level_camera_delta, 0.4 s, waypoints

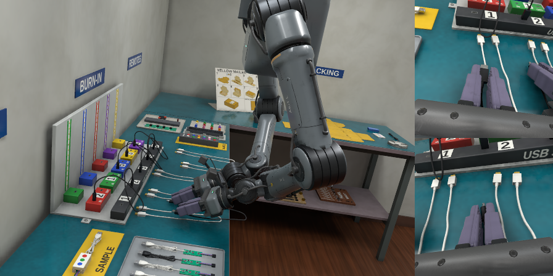R -19 594 1190, -87 50 -7, -8 0 100, 10. L 7 568 1071, -85 50 16, 19 0 98, 15. Base. Camera 605, 4 30 95, 99 -14 0

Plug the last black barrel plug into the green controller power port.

R499437500467519496490 L495459499532480492485 B500500500
